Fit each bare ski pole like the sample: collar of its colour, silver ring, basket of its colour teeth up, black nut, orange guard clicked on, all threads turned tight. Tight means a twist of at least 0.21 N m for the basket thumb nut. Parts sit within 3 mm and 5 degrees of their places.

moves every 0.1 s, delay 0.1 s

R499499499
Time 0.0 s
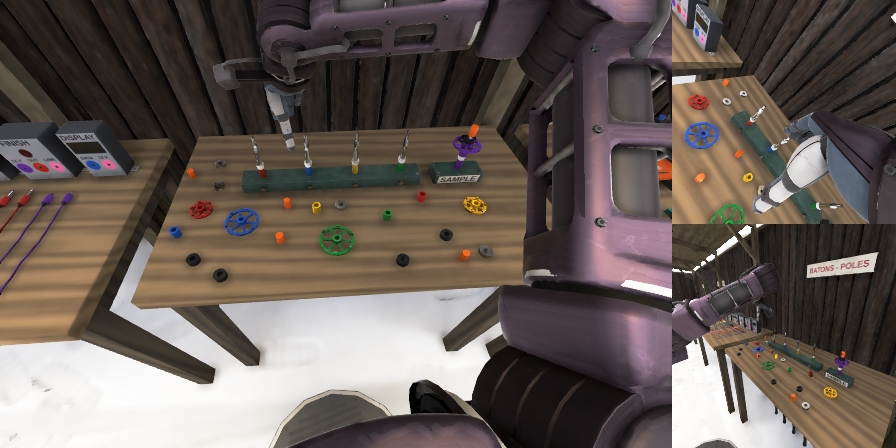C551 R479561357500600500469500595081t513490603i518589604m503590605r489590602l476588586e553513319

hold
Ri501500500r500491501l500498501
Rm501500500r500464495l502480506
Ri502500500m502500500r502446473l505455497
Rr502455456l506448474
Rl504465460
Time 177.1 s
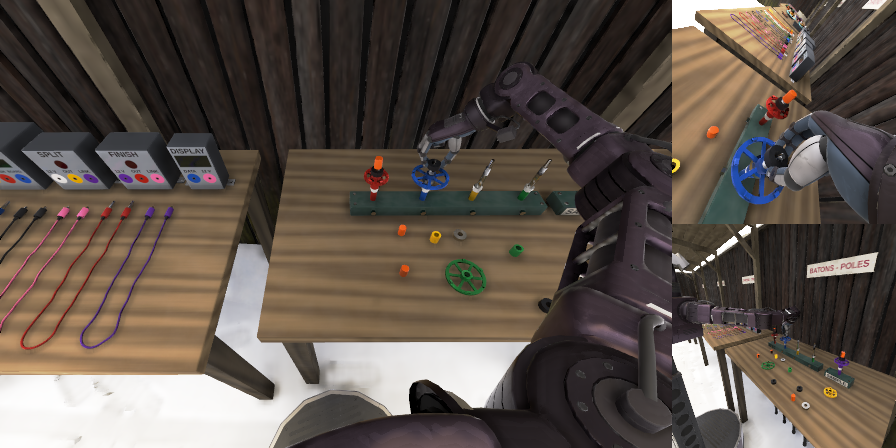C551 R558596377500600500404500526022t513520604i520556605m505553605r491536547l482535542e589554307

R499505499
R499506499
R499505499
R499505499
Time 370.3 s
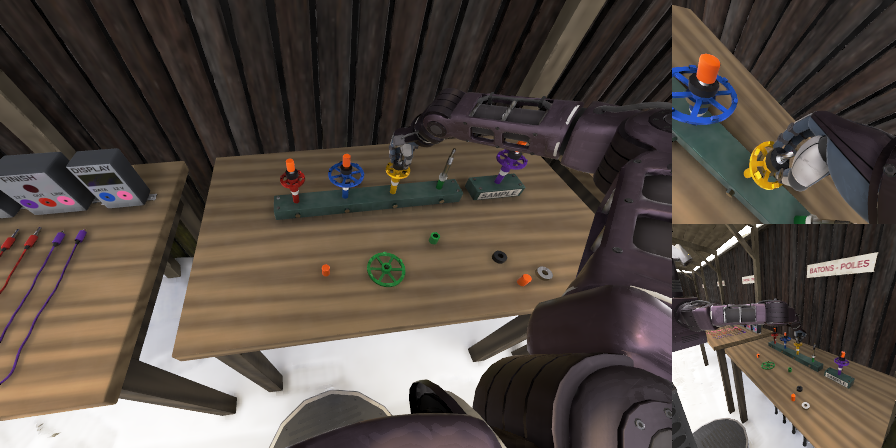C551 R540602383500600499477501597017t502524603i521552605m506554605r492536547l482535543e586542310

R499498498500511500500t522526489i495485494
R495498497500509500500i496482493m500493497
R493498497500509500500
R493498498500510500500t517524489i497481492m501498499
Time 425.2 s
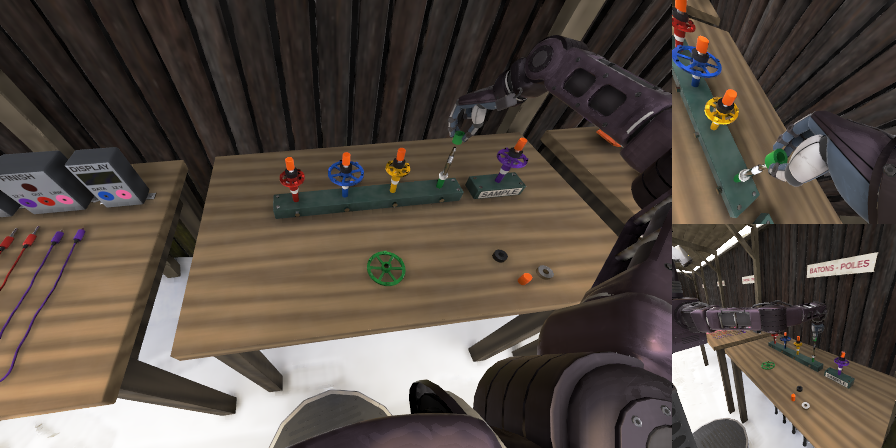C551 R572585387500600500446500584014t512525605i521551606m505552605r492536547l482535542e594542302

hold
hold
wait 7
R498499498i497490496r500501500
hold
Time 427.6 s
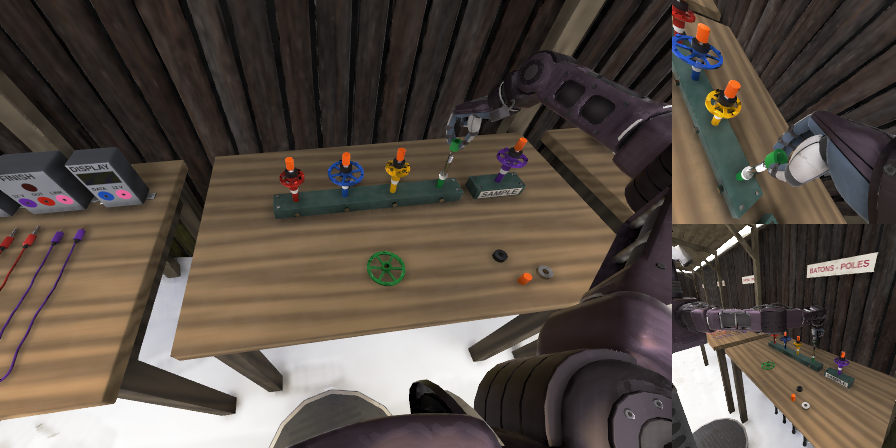C551 R572590387500600500446500584015t513525605i520552606m505552605r492536547l482535542e594544303

R499505499t502514496i498491497
R499505498m500494498
R499505499t502515496
R499505499t502515495m500494497
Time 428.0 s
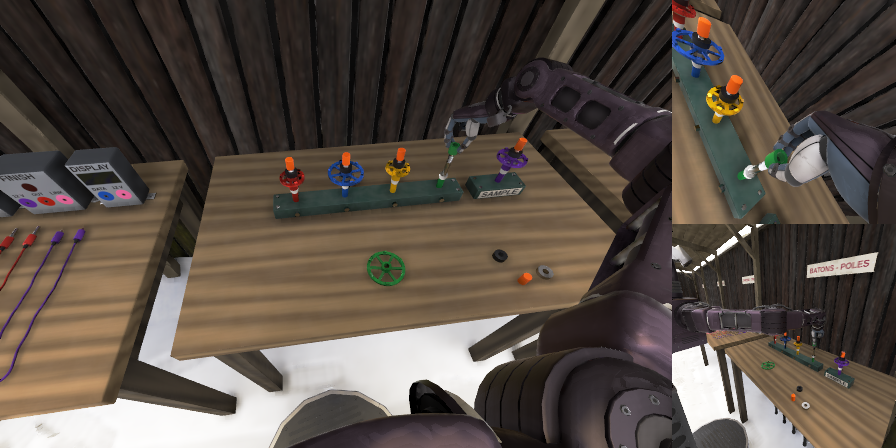C551 R572592387500600500446500584015t513525605i520552606m505552605r492536547l482535542e594545303

R499505499
R499505499t502516495
R499505499i499490496
R499505499
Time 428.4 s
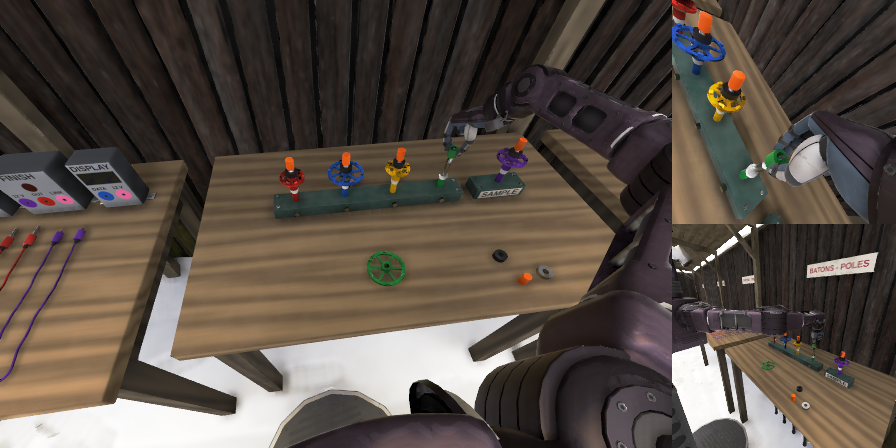C551 R572595387500600500446500584015t513525605i519552606m506552605r492536547l482535542e594546303

R499505499t502517495
R499505499t502514496i498492498m499495498
R499505499t502513497i498493498
R499505498
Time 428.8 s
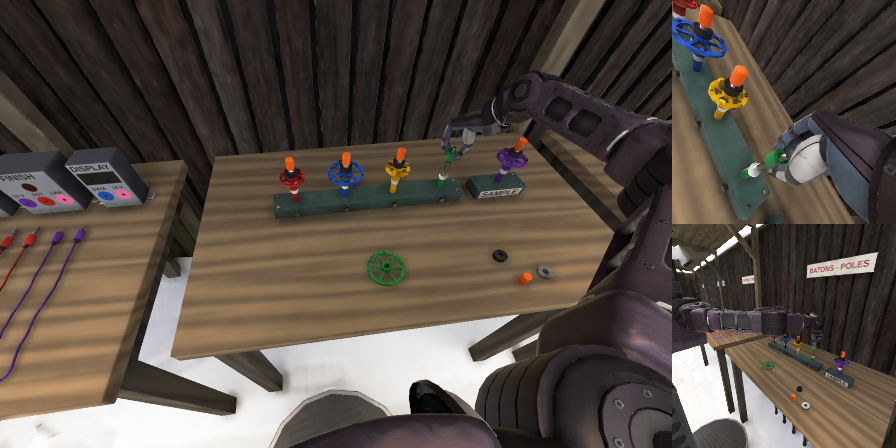C551 R572597387500600500446500584014t512525605i520551605m506552605r492536547l482535542e594547303

R499505498
R500506499t502513496
R499506499
R499505499
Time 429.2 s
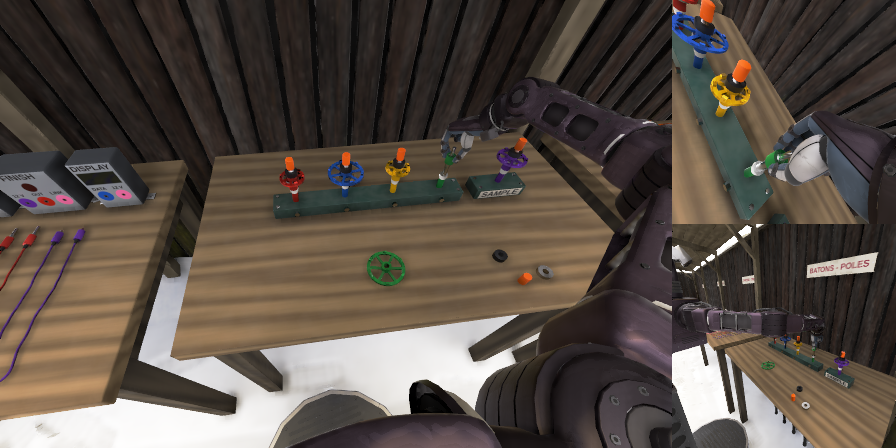C551 R572600387500600500446500584015t513525605i519551606m505552605r492536547l482535542e594547303

R499505499
R499505499
R499505499
R499505499
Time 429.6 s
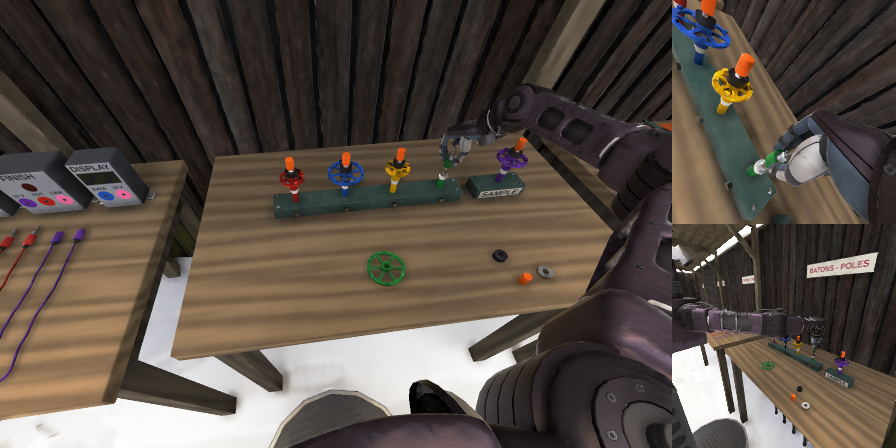C551 R572603387500600500446500584015t513525605i519551606m505552605r492536547l482535542e593548303

R499505499
R499505499
R499505499
R499505499
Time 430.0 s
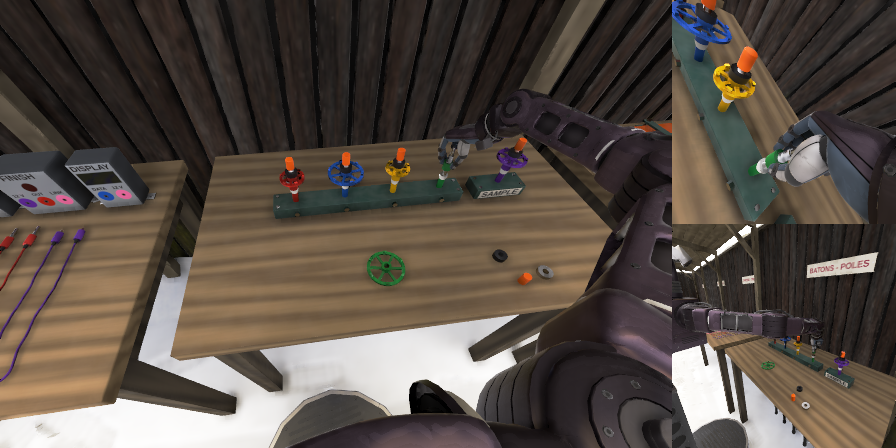C551 R572605387500600500446500584015t513525605i519551606m505552605r492536547l482535542e593549303

R499505499
R499505499
R499505499
R499505499
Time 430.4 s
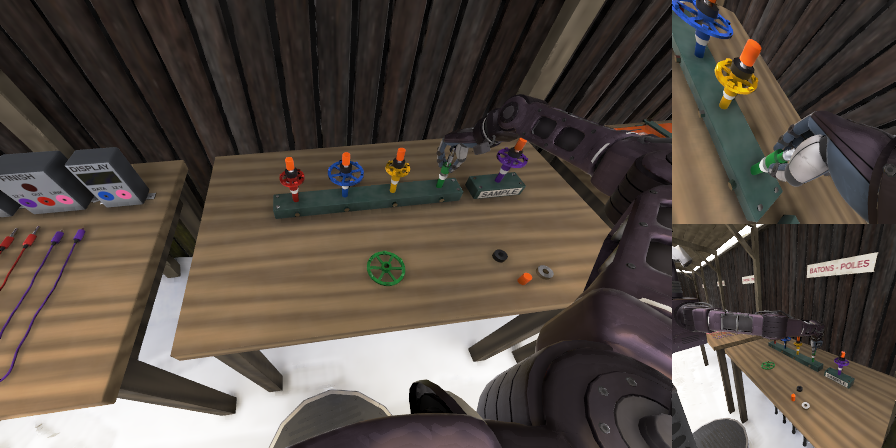C551 R572607387500600500446500584015t513525605i519551606m505552605r492536547l482535542e593550304

R499505499
R499505498
R499505498
R500505499t501514495i499492497
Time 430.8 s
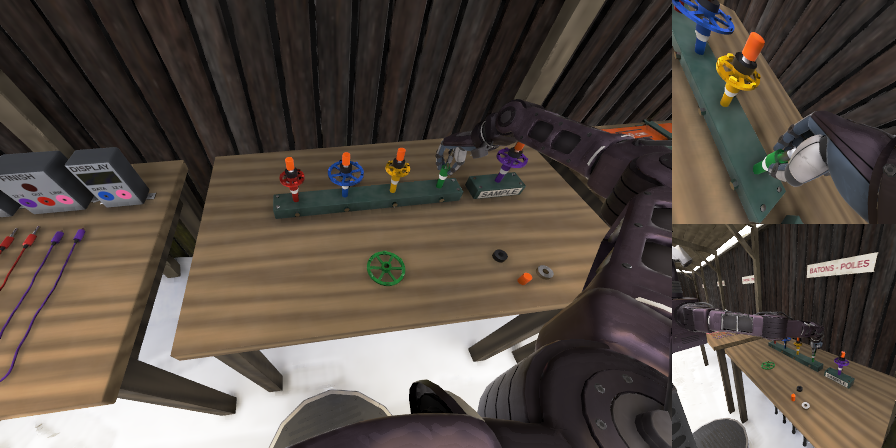C551 R572609387500600500446500584014t513525605i519551606m505552605r492536547l482535542e593551304

R500499499t501516495i499491497m500494498
hold
hold
hold
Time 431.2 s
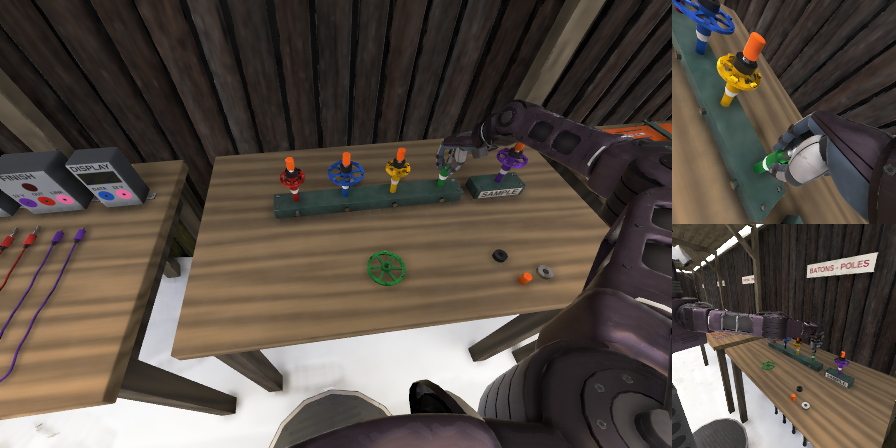C551 R572609387500600500446500584014t512525604i520551605m505552605r492536547l482535542e593551304

hold
hold
R499499499t501509498i499495499m500496499
R499497499t500502500i500499500m500499500
R499490499t500498500i500502500m500502500
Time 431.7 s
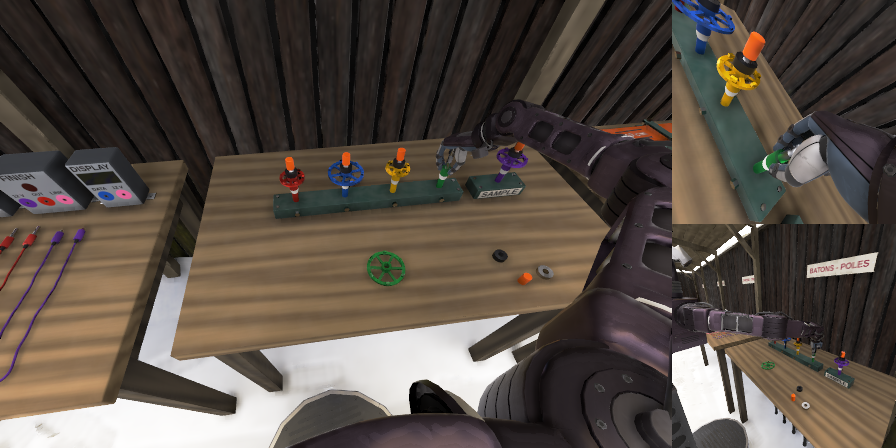C551 R572609387500600500446500584014t512525604i520551605m505552605r492536547l482535542e593551304

R499480499t500497500i500504500m500504500
R499467498t500493499i500510499m500508499r500499501l500499501
R500457498t501483499i500519499m500517499l501498502
R502453495t501487500i500516500m500514500r500498505l500499504
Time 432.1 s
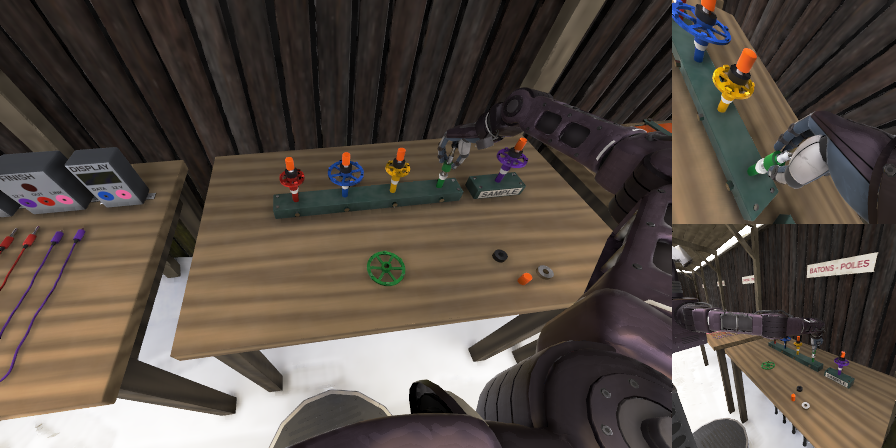C551 R572602387500600500446500584022t512521605i520555606m505557605r492536547l482535542e594549303

R505455491i500510500r500499503l501498504
R512470482r500499503l500499505
R519488474r500499504
R526506466
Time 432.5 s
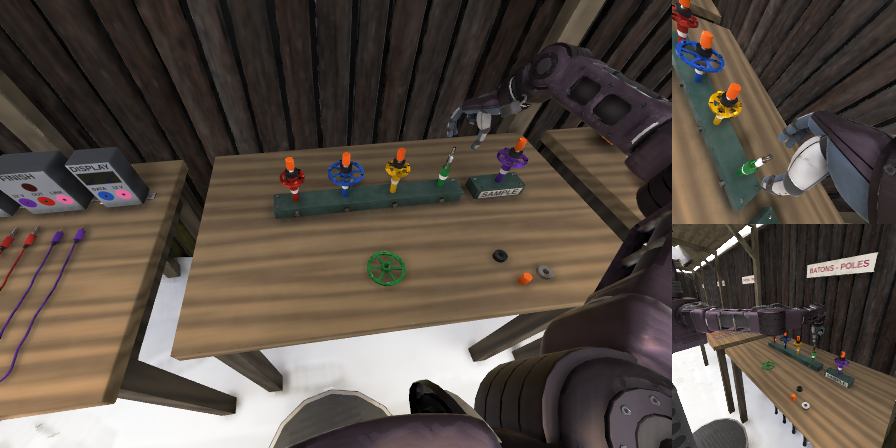C551 R573586384500600500446500584049t513509604i520570605m505570605r492534551l482533546e597544299

R529516461r500500504
R531523458r500500502l500500501
R530525458
R529527459
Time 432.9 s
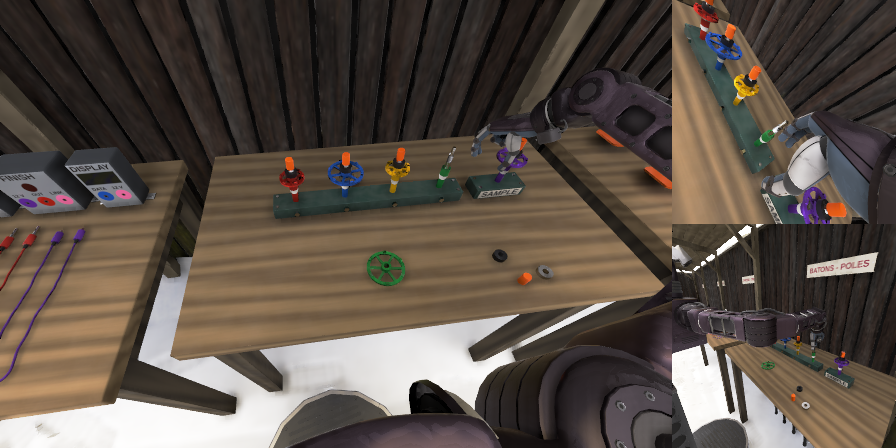C551 R584589370501600500446500584050t513508605i520570605m505570605r492534555l482533549e606547283

R529528460
R529528461
R530529461
R529529462
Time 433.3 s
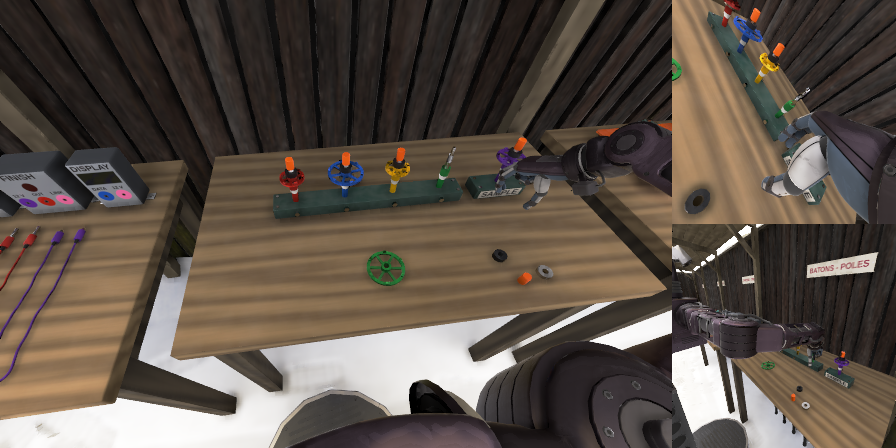C551 R598602351500600500446500584050t513508605i520570605m505570605r492534555l482533550e611547268

R528530462
R526529464e501517473
R524528468e500521475
R519525473
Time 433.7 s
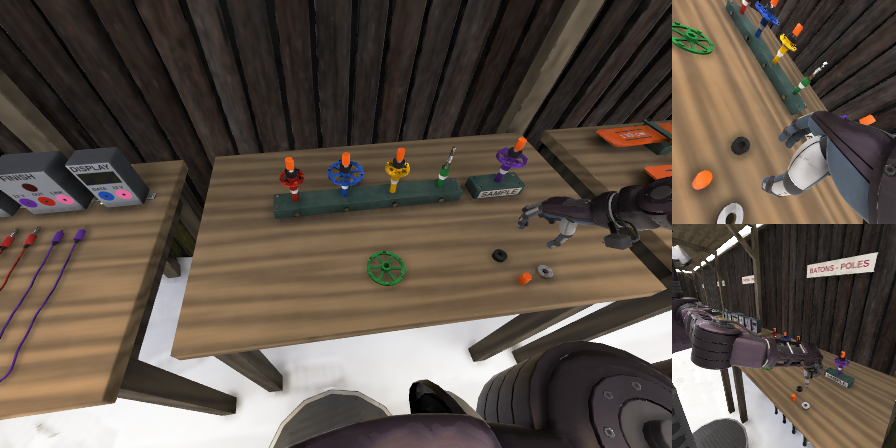C551 R610615336500600500446500584050t513508605i520570605m505570605r492534555l482533550e613550255

R515521478
R510516486
R507513491
R503507496
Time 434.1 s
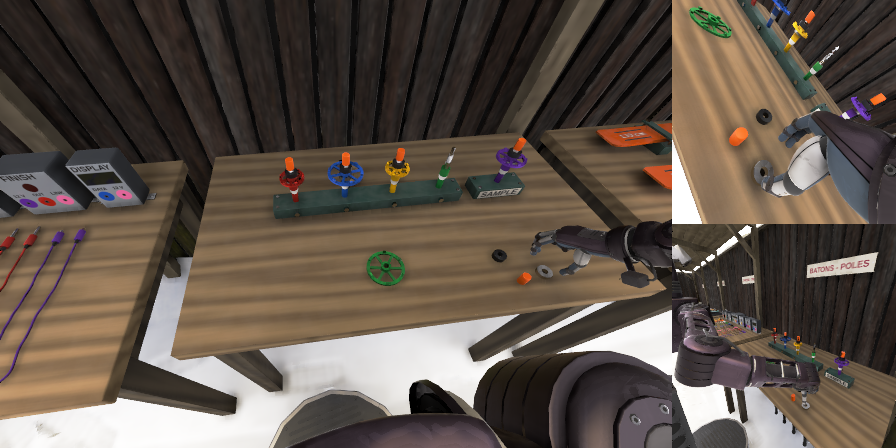C551 R617624326500600500446500584050t513508605i520570605m505570605r492534555l482533550e612555250

hold
hold
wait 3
R498500501
R498500502
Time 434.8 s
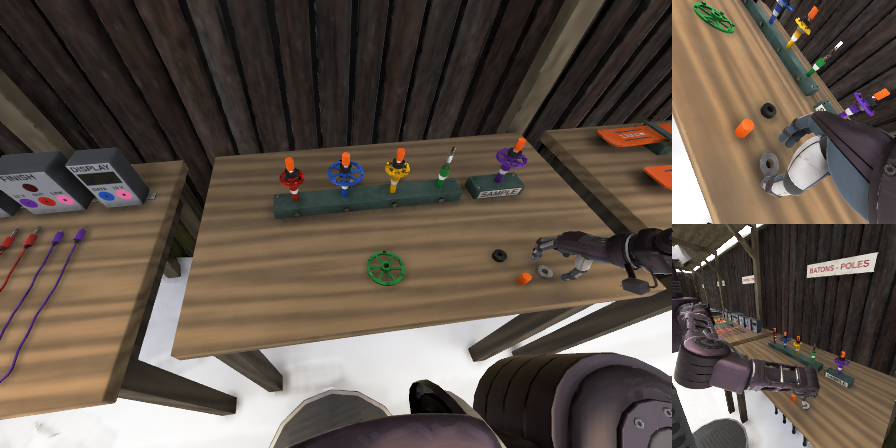C551 R618626325500600500446500584050t513508605i520570605m505570605r492534555l482533550e612556249

hold
hold
R499499500
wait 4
R500506499t500505500i500495500m500495500
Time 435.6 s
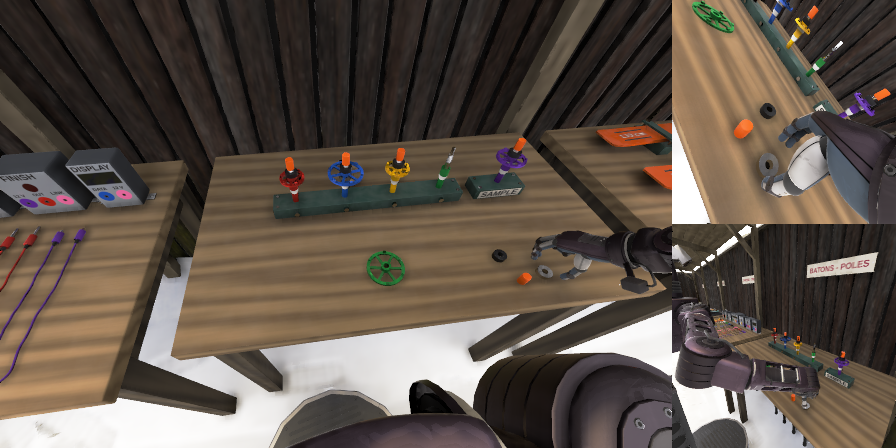C551 R618626325500600500446500584050t513508605i520570605m505570605r492534555l482533550e612556250

R501513499
R501514500t500505500i500495500m500495500
R500512500t500504500i500495500m500495500
Rt500504500i500495500m500495500
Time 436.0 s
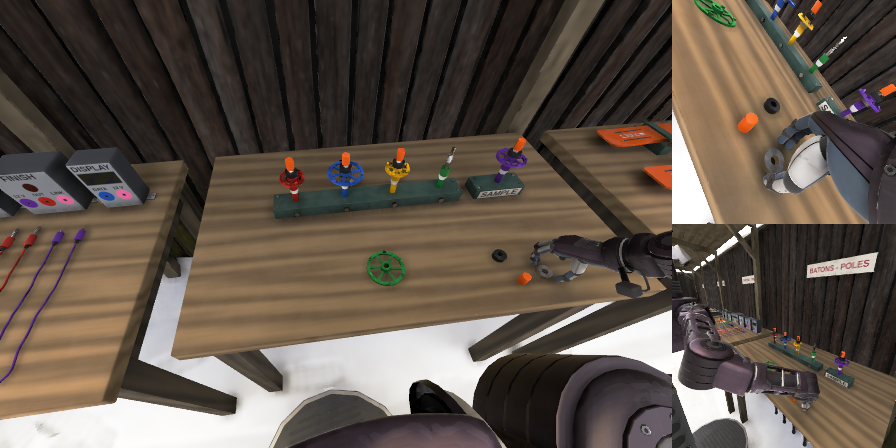C551 R619630325500600500446500584041t513513605i520566605m505566605r492534555l482533550e612558251

R498502500t500504500i500495500m500495500
Rt500504500i500495500m500495500
Rt500504500i500495500m500495500
R499500500t500505500i500495500m500495500
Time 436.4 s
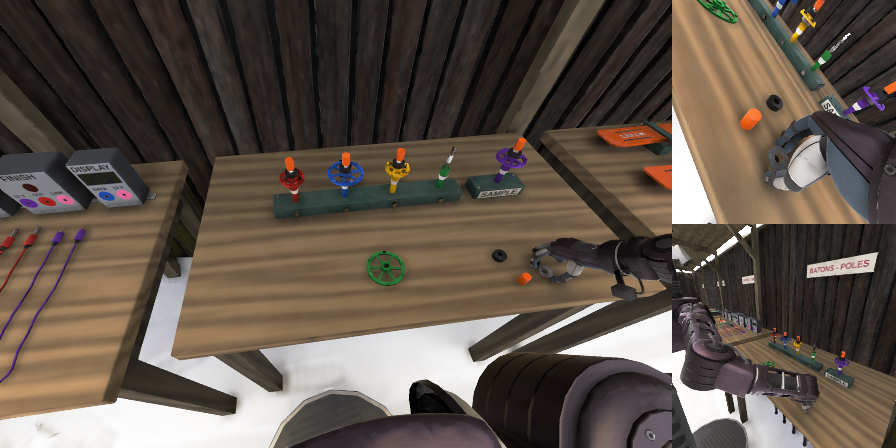C551 R619632325500600500446500584032t513516605i520560605m505560605r492534555l482533550e612558252

Rt500505500i500495500m500495500
Rt500501500i500495500m500495500
Rt500506499i499498499m500499499
Rt501513497i499495498m500496498r500500498l501501498
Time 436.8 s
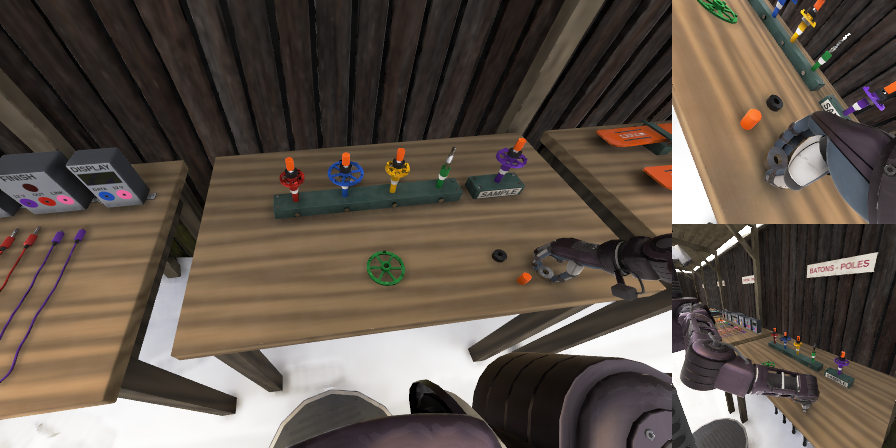C551 R619632325500600500446500584026t513517605i520556606m505555606r492534555l482533550e612558252

Rt502521495i499493498m500494497
Rt502520495i499492498r500500497
Rt501520495i499491498m499492497l500500498
R498498501i498490497m499491497r500500498
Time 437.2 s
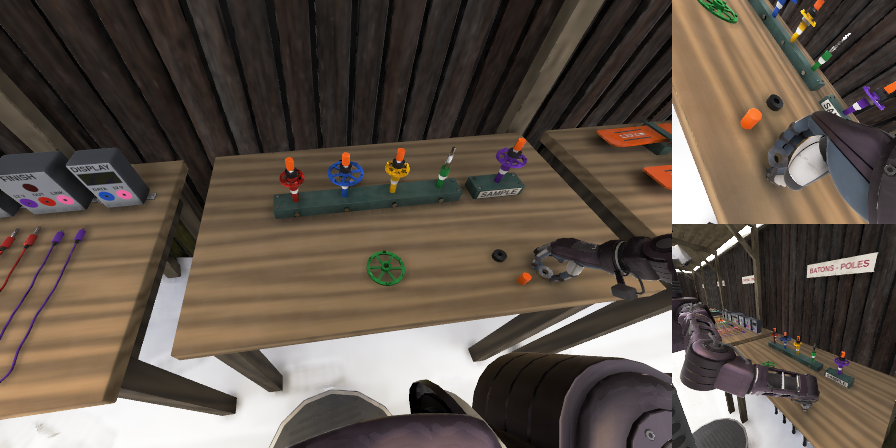C551 R619632325500600500446500584024t513520605i520556605m506555605r492534553l482533548e612558252

R495492505r500500498l500500498
R491483510t502518495r500500498l500500498
R484475519
R478470526r500500498l500501498
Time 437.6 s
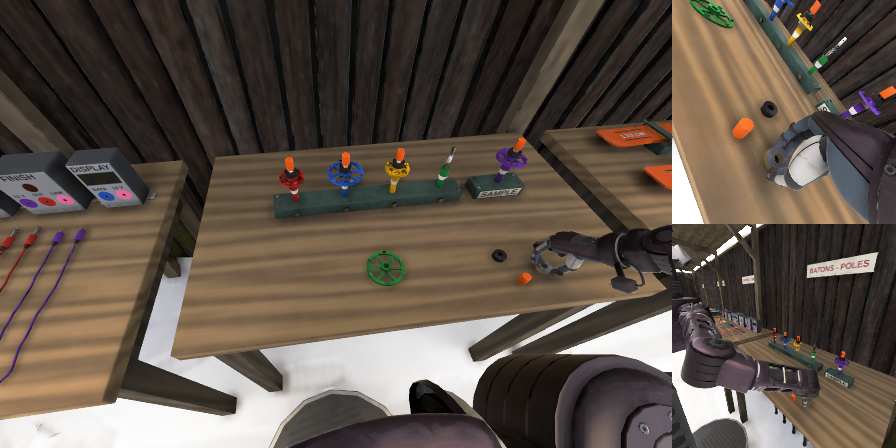C551 R617627328500600500446500584023t512520605i520556605m505554605r492533551l482533546e612557252

R474468532
R471467535
R470467537m500494498r500501498l500501499
R469468537
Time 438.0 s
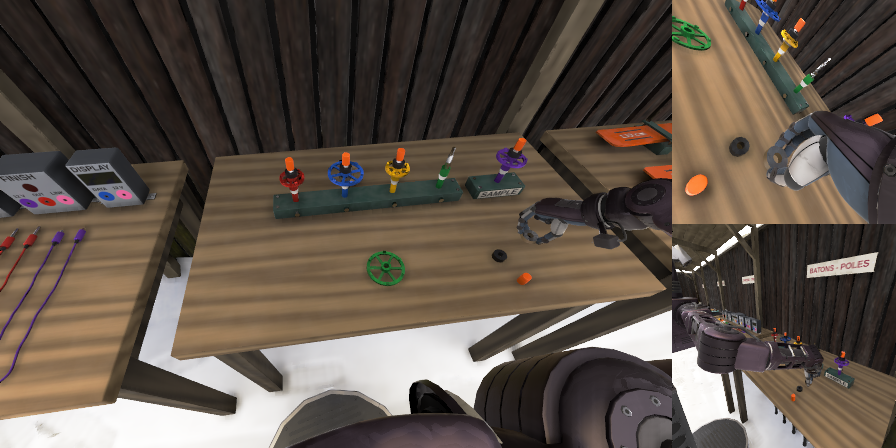C551 R608616339501600500446500584023t512520605i520556605m504554605r492533549l482534544e612551259

R470470537
R469470538
R469471538i499489497r499501499l500500499
R468472538
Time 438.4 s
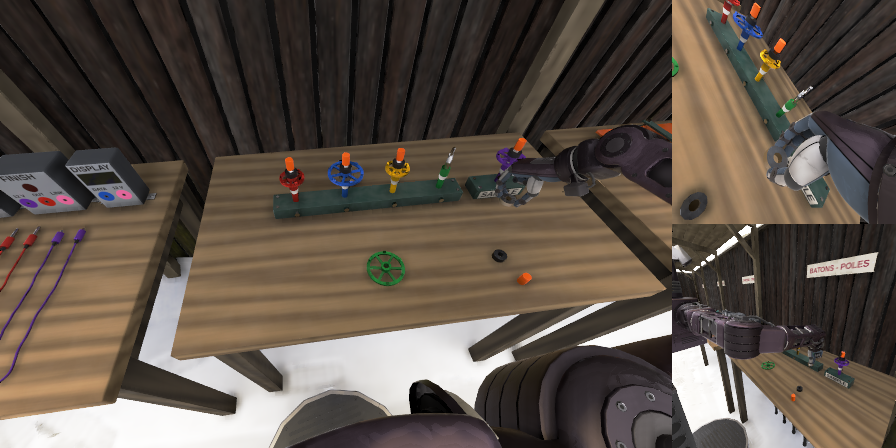C551 R596603355500600500446501584023t512520605i520556605m504554605r492534548l482535543e610549272

R468473539
R468475539
R469478538
R471482535
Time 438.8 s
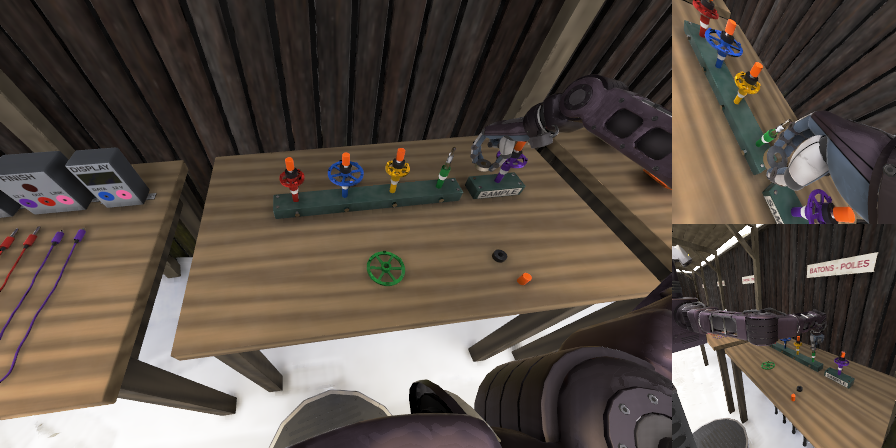C551 R582591374500600500446501584023t512520604i521556605m504554605r491535547l482535542e604546287

R475488530
R479495525e479494526
R485503517
R492507509
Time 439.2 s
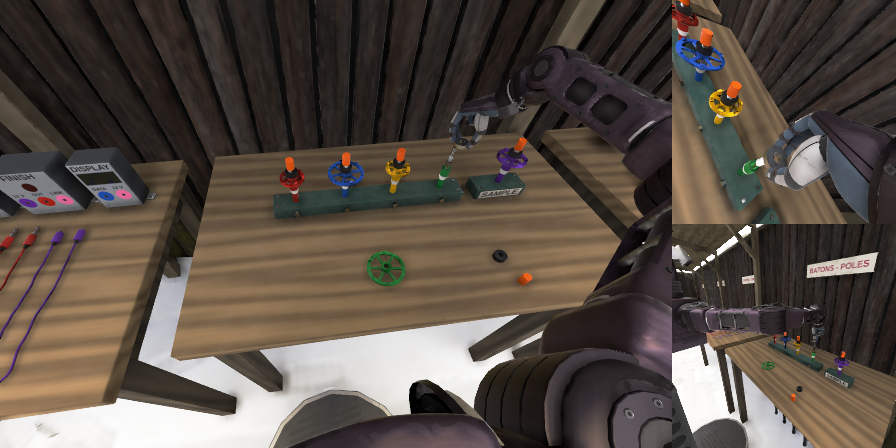C551 R573587386500600499446501584023t512520604i521556605m504554605r491535547l481535542e595544301

R497506503
hold
hold
R499499498
hold
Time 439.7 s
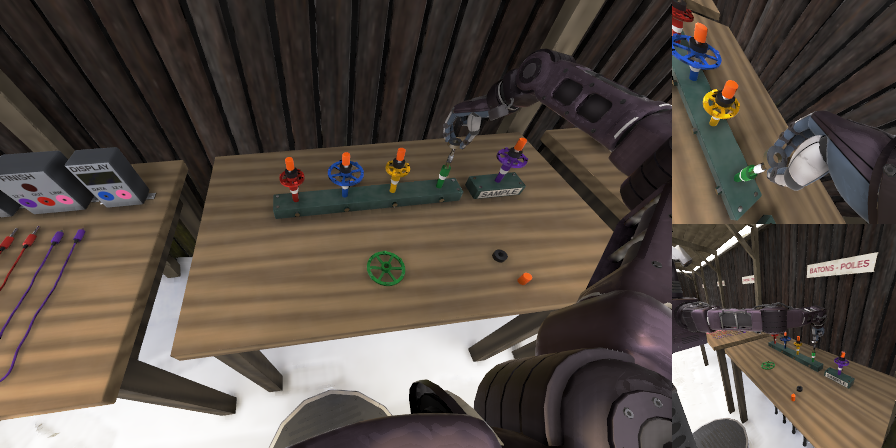C551 R571589388500600500446500584023t512520604i521556605m504554605r491535547l481535542e593544303

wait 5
R499499498
hold
hold
hold
R500500499
R501502498
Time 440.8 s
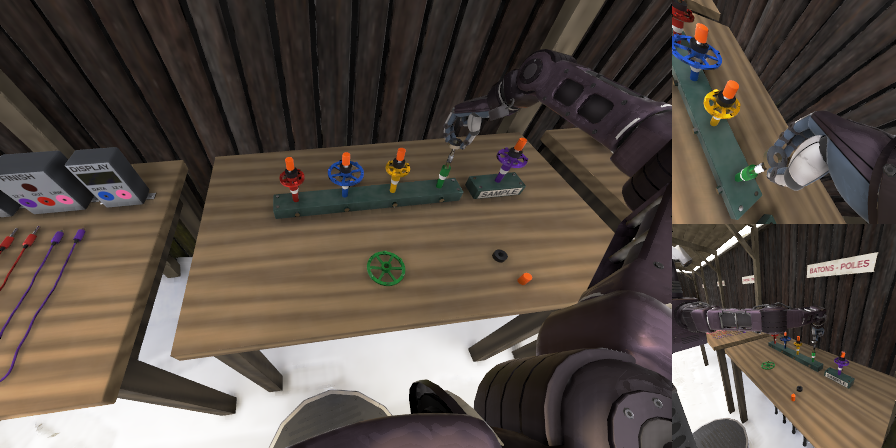C551 R571589387500600500446500584023t512520604i521556605m504554605r491535547l481535542e593544303

R501504498
R500505499
R499505499
R499505499
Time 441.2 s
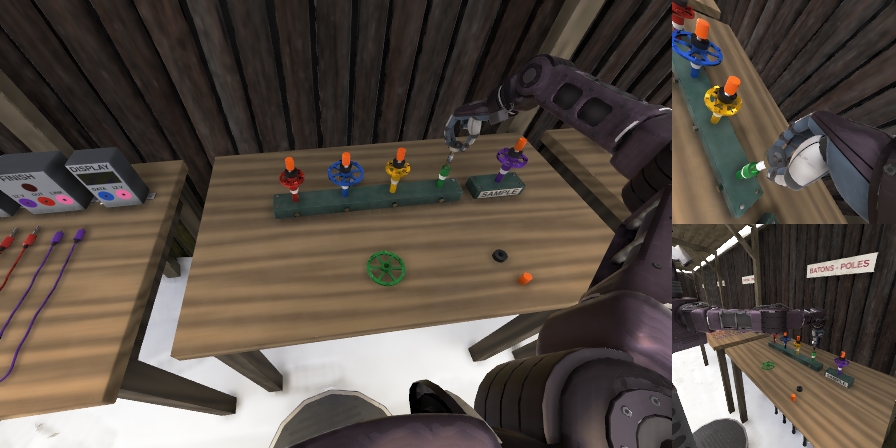C551 R572591387500600500446500584023t512520604i521556605m504554605r491535547l481535542e594545303

R499505499
R499505499
R499505499
R499505499
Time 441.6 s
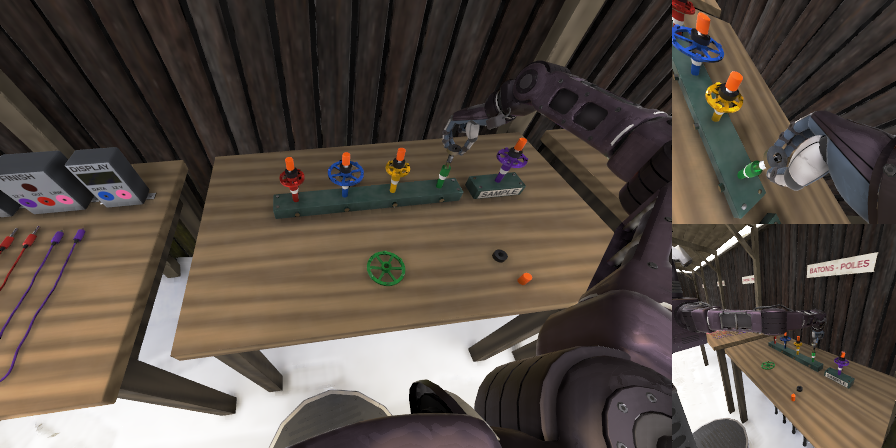C551 R572594387500600500446500584023t512520604i521556605m504554605r491535547l481535542e594545303

R499506499
R499506499
R499505499
R499505499
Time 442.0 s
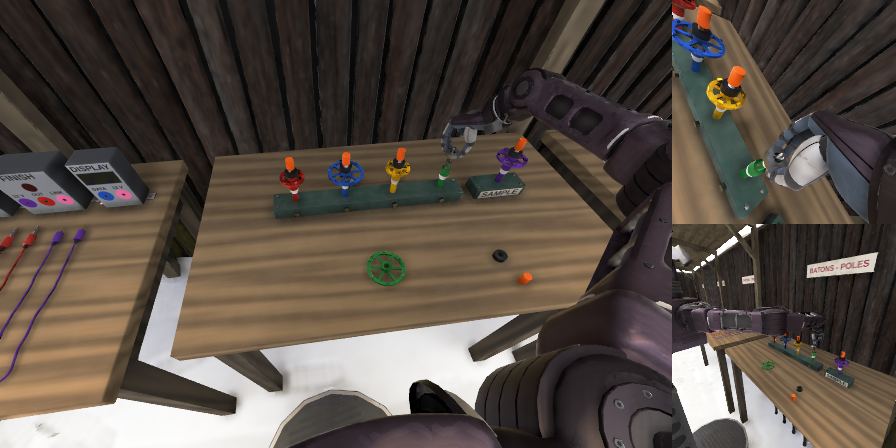C551 R572597387500600500446500584023t512520604i521556605m504554605r491535547l481535542e593546303

R499505498
R499505498i497488496m501493497r500501500
R499505499
R499505499
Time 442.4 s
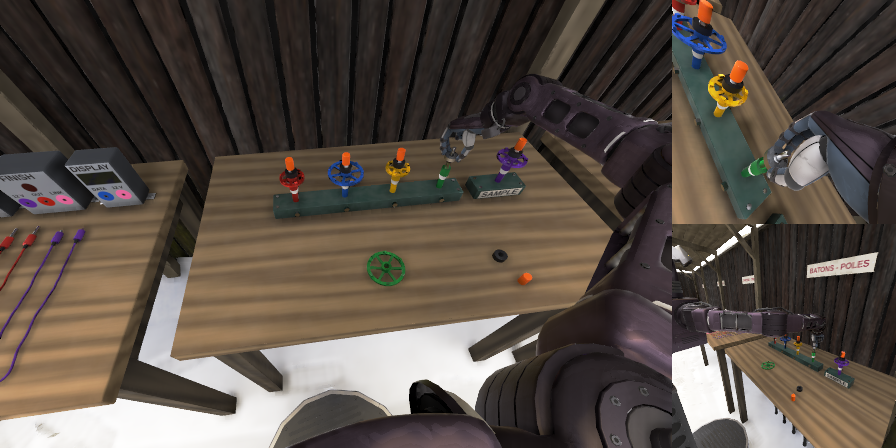C551 R572599387500600500446500584023t512520604i520556605m505554605r491535547l481535542e593547303

R499505499
R499505498
R499505498
R499505498
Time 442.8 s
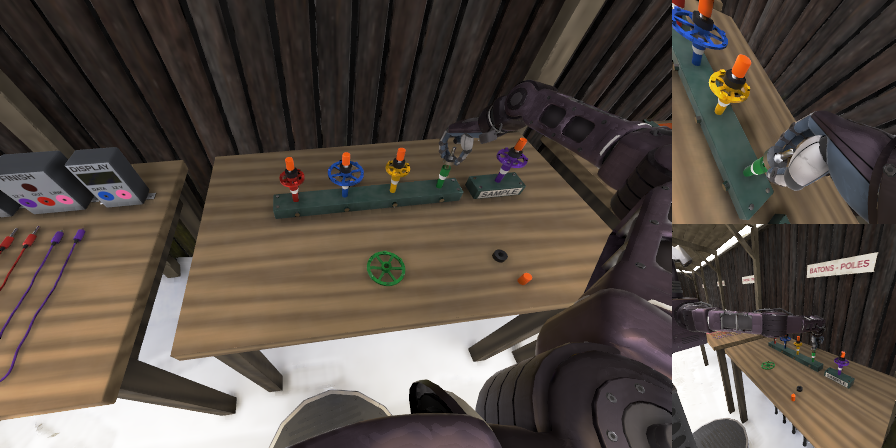C551 R572601387500600500446500584023t512520605i519556605m506554605r491536547l482535542e593548303

R499505499
R499499499
Ri499489497m500494498
hold
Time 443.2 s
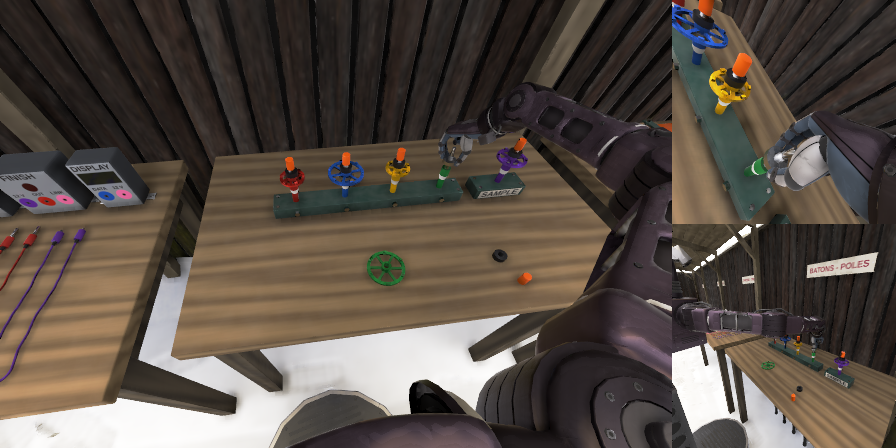C551 R572602387500600500446500584023t512520604i519556605m506554605r491536547l482535542e593548304

hold
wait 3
R499498499
R499497499
R499499499
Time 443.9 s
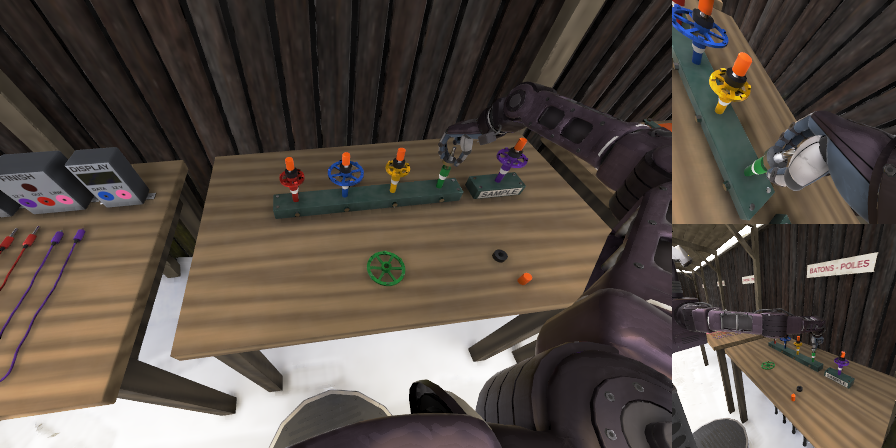C551 R572602387500600500446500584023t512520604i520556605m506554605r491536547l482535542e593548304

R500502499
R500505499
R499505499
R499505499
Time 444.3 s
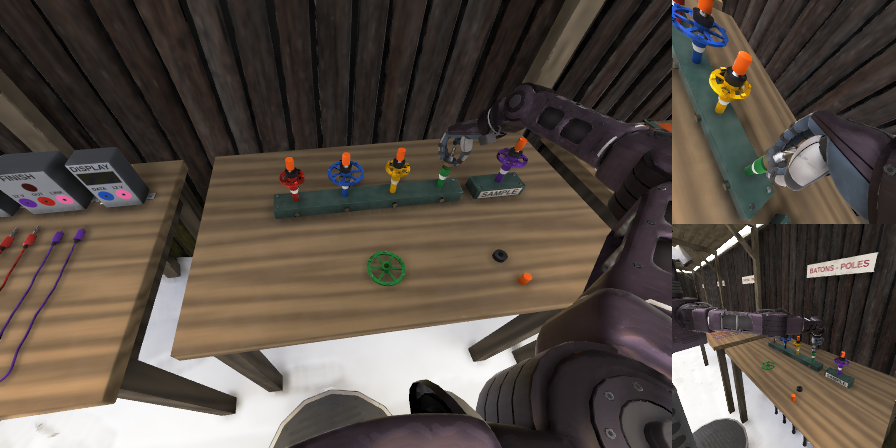C551 R572603387500600500446500584023t512520604i520556605m506554605r491536547l482535542e593549304

R499505499
R499505499
R499505499
R499506499
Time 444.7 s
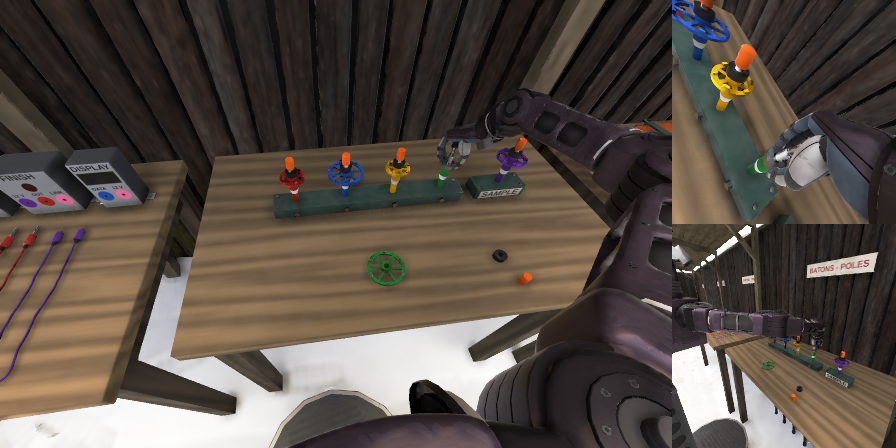C551 R572605387500600500446500584023t512520604i520556605m506554605r491536547l482535542e593549304

R499506499
R499505498t504518495
R499499499
hold
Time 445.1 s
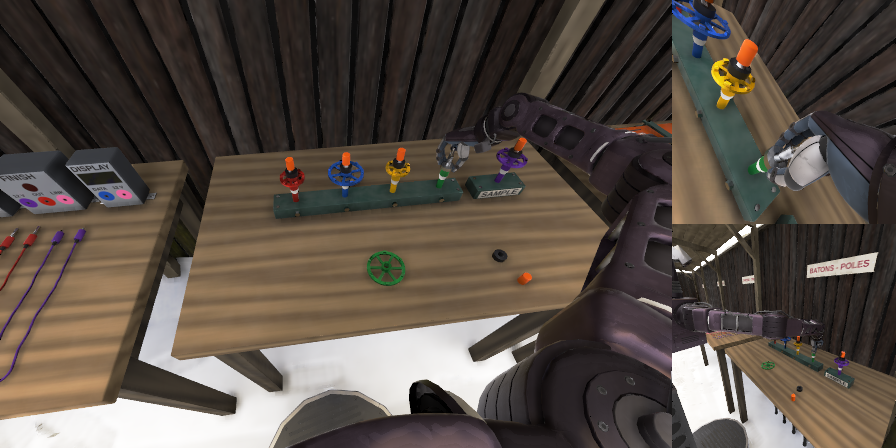C551 R572607388500600500446500584023t512520604i520556605m506554605r491536547l482535542e592550305

hold
hold
hold
hold
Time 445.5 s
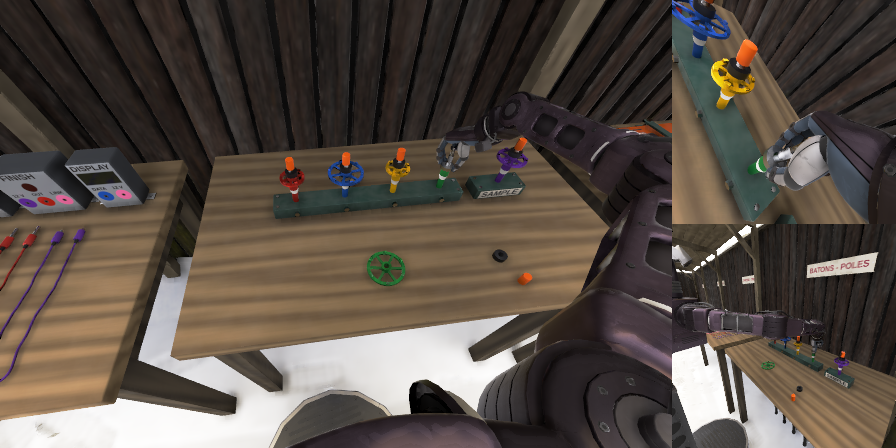C551 R572606388500600500446500584023t514520604i520556605m506554605r491536547l482535542e592550304

R499499498t501511498i499493499m500496499
R499497498t500502500i500499500m500499500
R499489498500499500500t500498500i500502500m500502500
R499480498500498500500t500496500i500504500m500504500
R497470496500498500500t500493500i500508500m500510500r500499501l500500501
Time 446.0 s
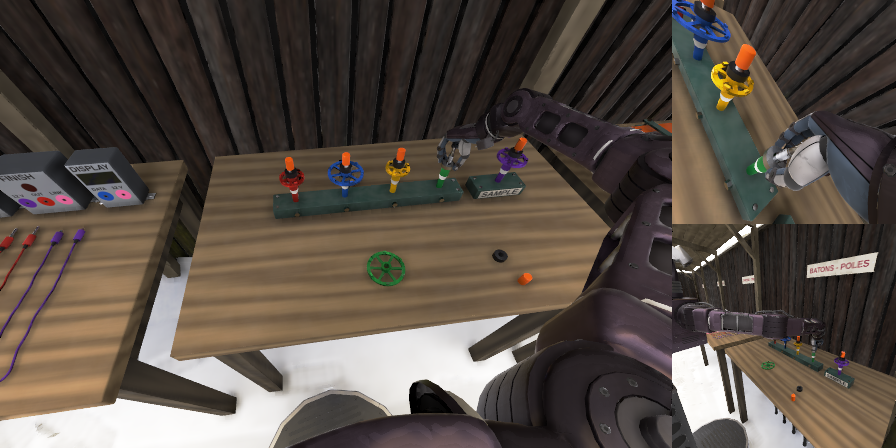C551 R572605387500600500446500584025t513518605i520557606m506555605r491536547l482535542e593550304

R494466492500498500500t500492500i500509500m500511500l501498502
R487476482500498500500t500496500i500506500m500508500r500498505l500499503
R480492471500497500500m500503500r500499504l501498505
R473507462500497500500t500501500
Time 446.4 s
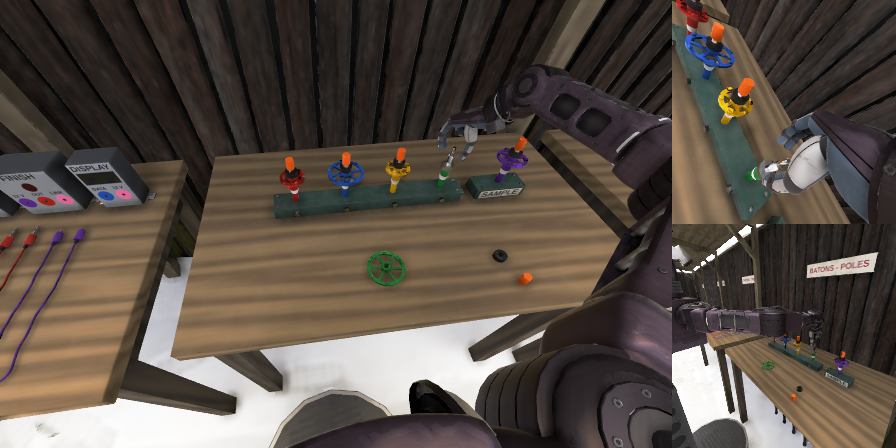C551 R569593383500600500443500582043t513511605i520566606m506566605r492534550l482534545e595546301

R469516458500497500500r500500502
R467522455r500500502l500500502
R467523455500498500500
R468524456500497501500r500500502
